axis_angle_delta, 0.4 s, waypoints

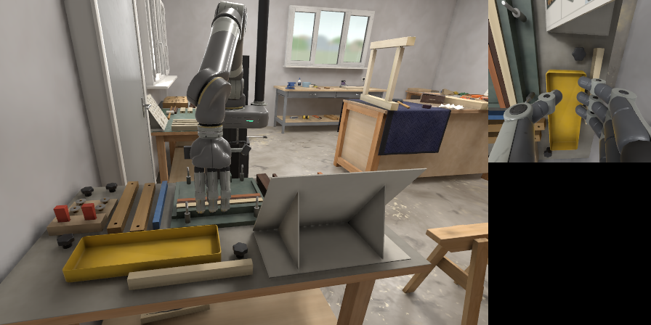R 728 -48 1005, 6 0 -100, 99 13 6, 26, tips 0 -26 176, 30 23 178, 0 23 178, -30 23 178. Base. Camera 1316 -3 1353, -93 6 -37, 5 100 3

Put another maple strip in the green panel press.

position: 10.2 -0.7 -7.7; rotation: 0.02 1.00 0.09 0.5; gripper: 2.5; thumb: 0.0 0.0 0.0; index: 0.0 0.0 0.0; middle: 0.0 0.0 0.0; ring: 0.0 0.0 0.0
